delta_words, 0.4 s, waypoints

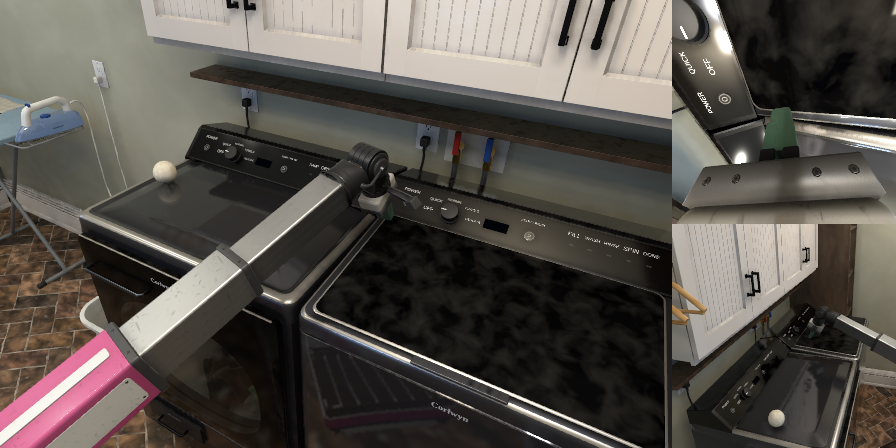R 127 585 947, 29 90 32, -43 43 -79, 0. Camera 1639, 1 55 84, 100 -1 0

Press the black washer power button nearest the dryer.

R right 53 up 8 away 91 tipaway 14 ccw 2 tipright 2
